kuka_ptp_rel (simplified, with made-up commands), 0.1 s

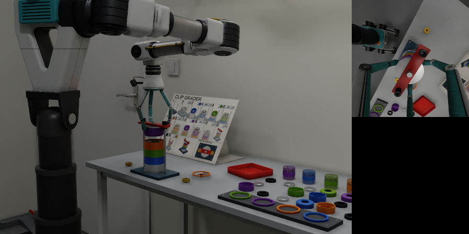R joints 79 36 -95 118 77 -85 103, 489 -64 987, 0 0 -100, 94 -33 0, 73, tips 0 -45 199, 35 19 199, -39 21 199. Torso joints 496. Base. Camera -1041 -951 1283, 88 45 -14, 46 -89 -1

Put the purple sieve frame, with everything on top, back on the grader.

PTP_REL {A1 -0.41, A2 -0.16, A3 -0.23, A4 -0.32, A5 -0.48, A6 0.28, A7 -0.06}
GRIP(58.0)
